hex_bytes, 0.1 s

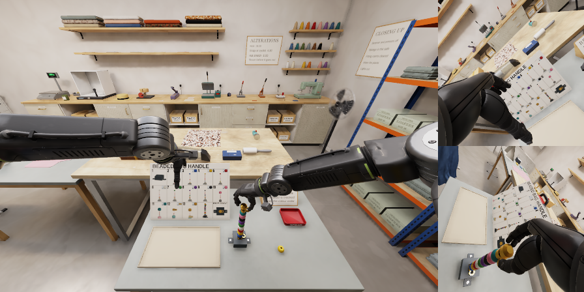R 96 482 367, 0 100 0, -82 0 57, 32, tips 13 17 105, 20 62 106, 6 62 105, -9 34 55, -18 33 49. L -123 311 355, 0 100 0, 2 0 -100, 81, tips 13 10 103, 18 -89 104, 3 -90 105, -11 -90 102, -24 -88 86. Base. Camera 735, 0 51 86, 100 0 0

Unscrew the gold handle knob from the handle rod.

8158108087F87FFA3E99A8008008008008008008008008008008008007FB7FF80F7F9802800800800800000800800800800800800800800800800800800800800800800800800
